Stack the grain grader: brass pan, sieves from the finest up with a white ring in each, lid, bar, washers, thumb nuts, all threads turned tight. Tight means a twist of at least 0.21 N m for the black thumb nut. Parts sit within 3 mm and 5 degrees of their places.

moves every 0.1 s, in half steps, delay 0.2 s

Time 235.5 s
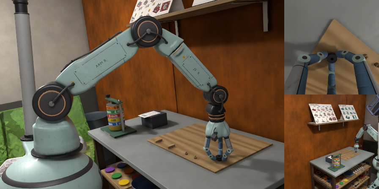C511 R564613493501600501439500580025t500480646i518510646m482510646e504488480

Rt500506496i493496495m508495495
Rt500504498i496497498m505497498
Ri496498498m505498498
Rt500504499i495497498m506497498
Rt500505498i493496497m507496497
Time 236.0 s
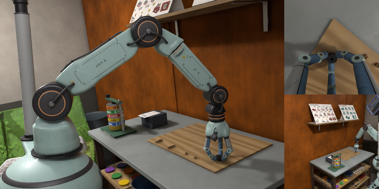C511 R564613493501600501439500580023t500481646i517510645m483509646e504488480

hold
R500498500
R499482502m507497497
R494466506500496500500
R478462522498486499500
R460466542498476499500
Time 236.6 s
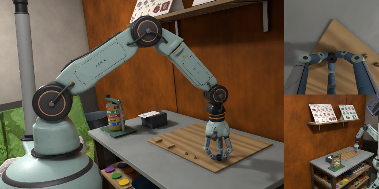C511 R564612493501600501439500580023t500481646i517510645m483509646e503487480

R447468557500470500500
R440468565501466503500
R438468569499464502500
R438468569500464500500
R438466566502464501500
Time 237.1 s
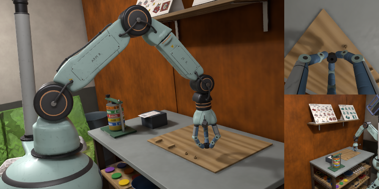C511 R552602505501600500423501564023t500481646i517510645m483509646e495477486

R439466564501464503500
R438466569499464502500t500506498i492495496m508496496
R439468567499464502500
R437468568502464501500
R437468568502464501500
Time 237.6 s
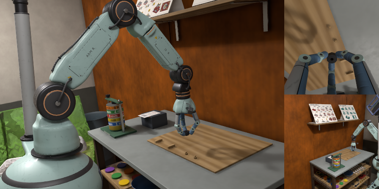C511 R535593523501600500406501535023t500481646i517510645m483509645e483468493

R439468567499464502500
R439468567499464502500
R439468567502464501500
R439466567502464501500
R439468567502464501500t500507497i490495496m509496496
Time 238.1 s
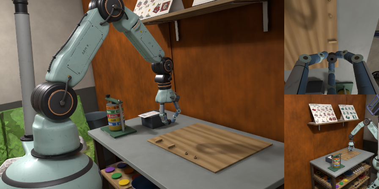C511 R518584541501600500400501501022t500481646i517510645m484509645e471462499

R438468569499464502500
R438468569499464502500
R439468567502464501500i490495495
R439468567502464501500m510495495
R439468567501464503500t500508496i489494494m511495495
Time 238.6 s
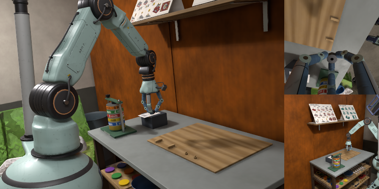C511 R501575560501600500405501467022t500481646i517510646m484509645e461459504

R438468569501464503500
R439468567502466501500
R439468567500466500500
R438468566500464500500
R439468567502464501500
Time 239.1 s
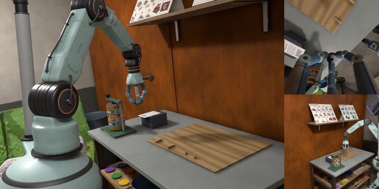C511 R484567578500600501422500438022t500482645i517510645m484509645e454459510

R438468569502464501500
R438468569502464501500
R441472563500466500500
R450488552499472502500
R463508541501478503500
